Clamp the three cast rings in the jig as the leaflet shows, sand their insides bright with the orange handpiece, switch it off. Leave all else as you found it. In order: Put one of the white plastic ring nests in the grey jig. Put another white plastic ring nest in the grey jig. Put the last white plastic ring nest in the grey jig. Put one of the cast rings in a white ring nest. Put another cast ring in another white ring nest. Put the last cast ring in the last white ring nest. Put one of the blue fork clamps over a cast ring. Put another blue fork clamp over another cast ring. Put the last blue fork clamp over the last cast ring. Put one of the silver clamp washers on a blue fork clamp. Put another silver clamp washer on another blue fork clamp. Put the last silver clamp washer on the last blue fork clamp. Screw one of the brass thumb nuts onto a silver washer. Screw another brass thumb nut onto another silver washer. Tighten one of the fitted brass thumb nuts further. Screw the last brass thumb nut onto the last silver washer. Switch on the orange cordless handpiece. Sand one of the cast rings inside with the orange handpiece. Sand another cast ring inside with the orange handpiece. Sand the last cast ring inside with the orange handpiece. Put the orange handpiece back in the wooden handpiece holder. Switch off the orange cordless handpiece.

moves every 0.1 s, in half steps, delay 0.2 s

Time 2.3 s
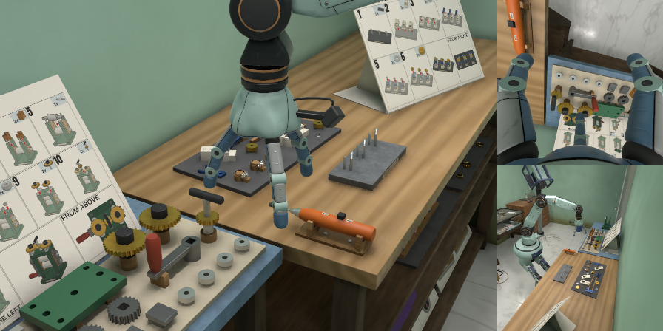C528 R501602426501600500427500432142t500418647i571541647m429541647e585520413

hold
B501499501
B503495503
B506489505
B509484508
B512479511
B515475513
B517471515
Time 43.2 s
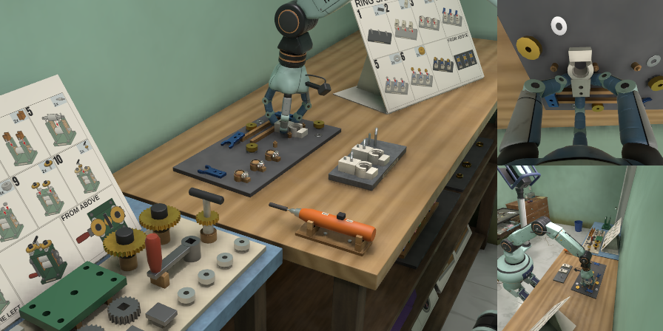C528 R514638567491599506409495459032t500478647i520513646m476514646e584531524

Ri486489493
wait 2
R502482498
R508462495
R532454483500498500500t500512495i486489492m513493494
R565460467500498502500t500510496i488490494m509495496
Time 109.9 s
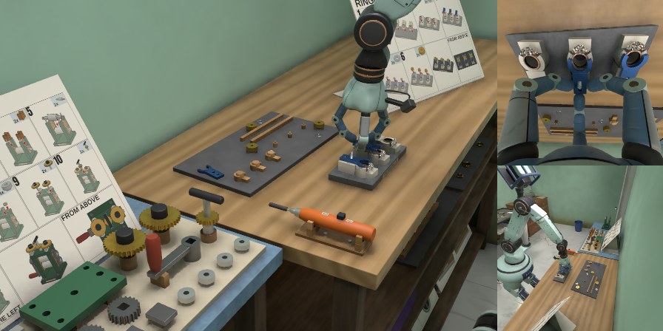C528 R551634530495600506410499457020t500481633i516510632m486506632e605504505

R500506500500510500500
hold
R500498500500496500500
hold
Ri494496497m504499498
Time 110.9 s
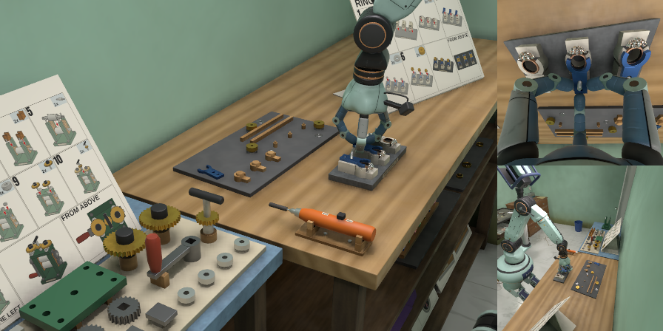C528 R551635530496600507407499463020t500481633i517509633m487507632e604504505

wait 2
Rt500503498i496497497m501499499
Rt500501500i499499500m500499500
Rt500499500i501501500m499501500
Rt500497500i503502500m497502500
hold
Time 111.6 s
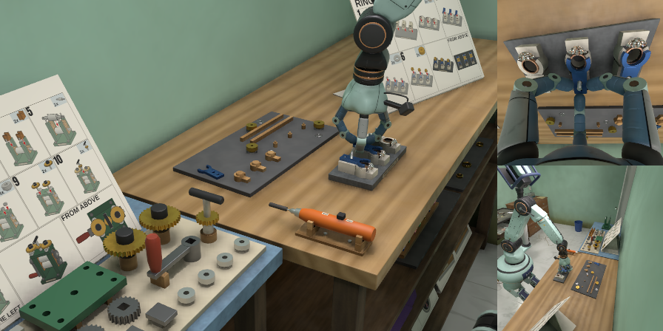C528 R551635530496600507407499463020t500481633i517509633m487507631e604504505

Ri501500500m497502500
R500498500m497502501
R500488500i499500500
R494478499500508500500t500499500i500501500m497502501
R471470493498536500500i501501500
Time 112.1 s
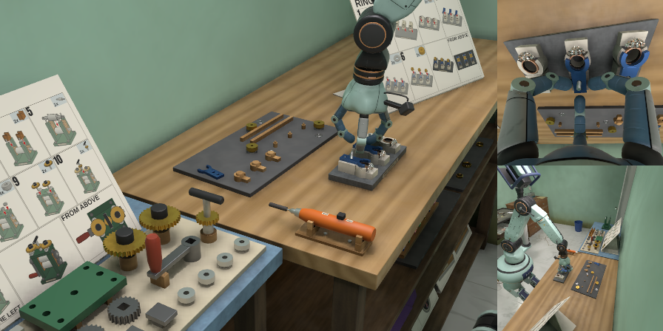C528 R551635529496600507407499463027t500478633i519510632m483509631e605504505

R444470488498568500500
R428484483498590500500
R420500480496600500500
R415506479496604500500
R415508479496606502500
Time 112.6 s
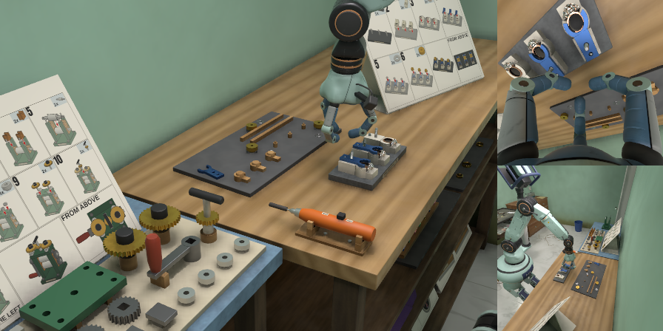C528 R539629527500600507401499517030t500477633i520511632m480511632e602506503

R416510481496608502500
R416510481498606504500
R418512480498604504500
R417512478498606504500
R418512480498604504500
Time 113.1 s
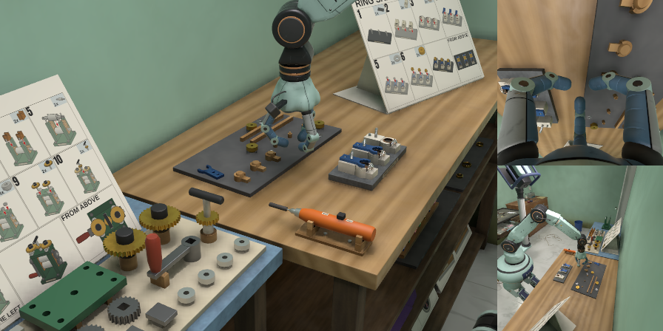C528 R516631521504600503460499592030t500477633i520511632m480511632e586518504

R418512480499606506500
R418514480501606506500
R415514479500606504500
R415514479500606504500
R422514482502600504500
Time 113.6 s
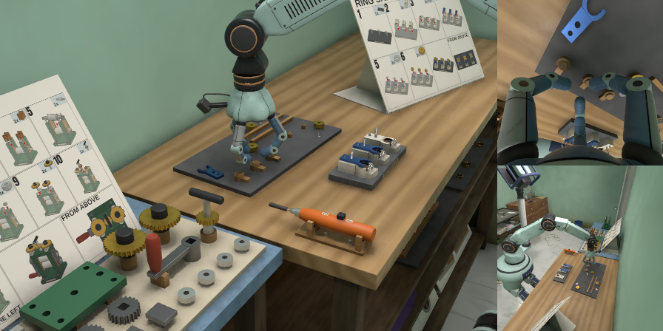C528 R494635515502600499555499584030t500477633i520511632m480511632e572535502

R440510484502578504500
R459508488500552504500
R479504496500526502500
hold
hold
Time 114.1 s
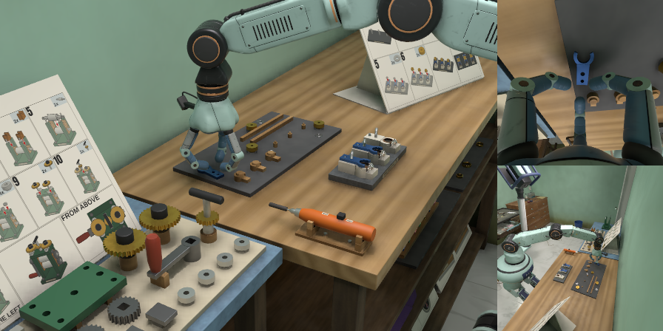C528 R478637511500600500595500530030t500477633i520511632m480511632e562556499

hold
R503502506
R507506509
R505514508
R502520504
